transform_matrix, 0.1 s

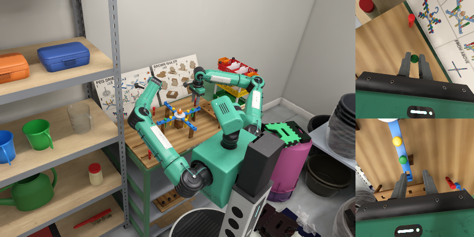R 534 -319 162, 1 1 -100, 98 -20 1, 34. L 746 -13 141, 36 30 -88, 66 -75 2, 17. Base. Camera -418 921 1166, 53 -60 -60, -71 -70 7
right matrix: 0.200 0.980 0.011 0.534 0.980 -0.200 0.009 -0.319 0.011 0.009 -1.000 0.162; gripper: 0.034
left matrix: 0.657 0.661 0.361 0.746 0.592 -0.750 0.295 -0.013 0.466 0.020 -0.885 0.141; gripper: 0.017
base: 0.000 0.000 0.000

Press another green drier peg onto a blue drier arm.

right matrix: 0.190 0.982 0.016 0.535 0.982 -0.190 0.005 -0.323 0.008 0.015 -1.000 0.162
left matrix: 0.719 0.580 0.383 0.701 0.521 -0.814 0.255 -0.034 0.460 0.016 -0.888 0.159; gripper: 0.000
